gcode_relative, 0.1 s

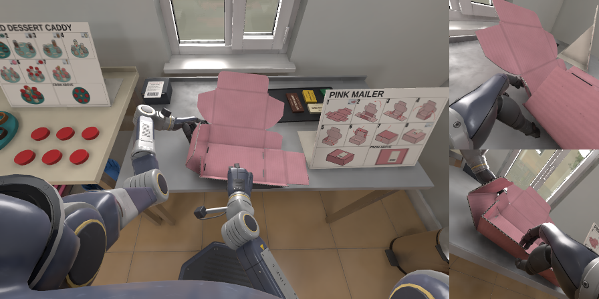R 379 33 818, 42 5 -91, 90 12 42, 27, tips 15 25 125, 23 67 125, 7 68 125, -10 40 66, -21 39 60. L 553 189 794, -31 -69 -66, -92 38 4, 96, tips 15 12 123, 23 -99 126, 6 -106 126, -10 -41 66, -21 -39 59. Base. Head 10 57. Camera 102 14 1429, 54 10 -84, 18 -98 0

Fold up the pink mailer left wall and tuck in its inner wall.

T1 G91 G1 X0.0 Y0.0 Z0.0 A0.0 B0.0 C0.0 S17.4
T1 M100 (thumb) 0.0 1.8 0.4
T1 M100 (index) 0.0 -1.5 0.0
T1 M100 (middle) 0.0 -1.5 0.0
T2 G91 G1 X0.0 Y0.0 Z0.0 A0.0 B0.0 C0.0 S95.5
